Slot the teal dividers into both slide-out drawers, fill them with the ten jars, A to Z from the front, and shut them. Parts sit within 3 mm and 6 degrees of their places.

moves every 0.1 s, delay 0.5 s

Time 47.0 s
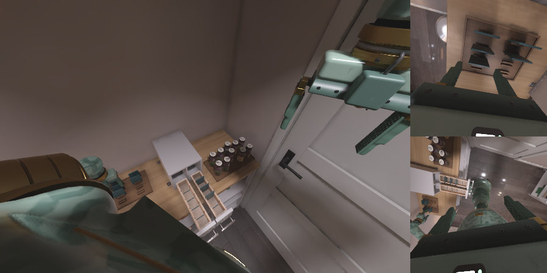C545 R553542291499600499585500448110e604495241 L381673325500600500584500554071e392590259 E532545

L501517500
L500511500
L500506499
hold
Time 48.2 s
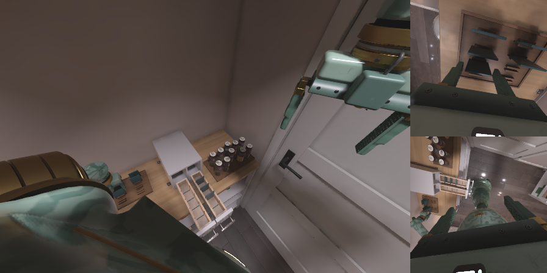C545 R553542291499600499585500448110e604495241 L382684325500600500584500554055e397594263 E532545

L501473500
L501460499
L504454499
L519461498
L536474496499500500500
L547487495499500501500
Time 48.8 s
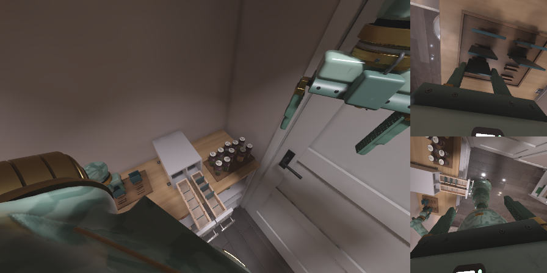C545 R553542291499600499585500448110e604495240 L382678325500600500584500554055e395592260 E532545

L551495494
L553498494499500500500e508510502
L553499493498500501500e510512505
L552499493
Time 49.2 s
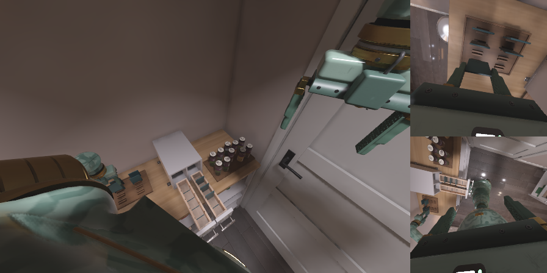C545 R553542291500600499585500448110e604495241 L390661325499600500584501554055e390586255 E532545

L551499494499500501500
L552499494499500502500
L552498494498500502500
L552498494498500501500e523519515
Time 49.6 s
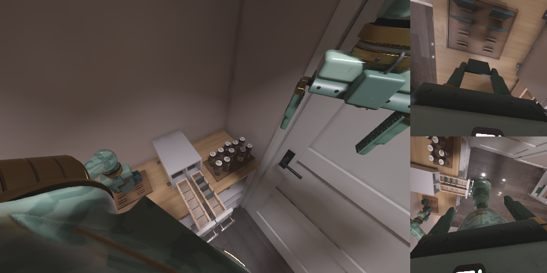C545 R553542291500600499585500448110e604495241 L413660322497600498584504554055e392589255 E532545

L552499494499500501500e528521514
L551499493499500501500e531521514
L551498493498500501500
L551498494498500501500
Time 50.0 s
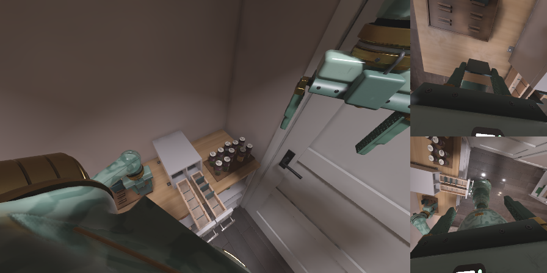C545 R553542291500600499585500448110e604495241 L432660320494600497584507554055e399596262 E532545

L551499494499500501500
L551499494499500501500
L552498493499500501500
L552498493499500501500
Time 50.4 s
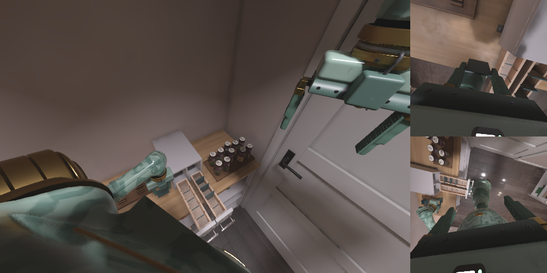C545 R553542291500600499585500448110e604495241 L455659317491599495584510553055e412605268 E532545

L552498494
L551498494500500500500
L550500494
L545505495
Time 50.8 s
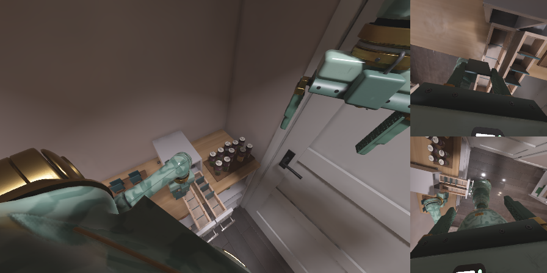C545 R553542291500600499585500448110e604495240 L481659315488599493584514553055e431612273 E532545

L537511496
L522515497
L508515499
L500509500
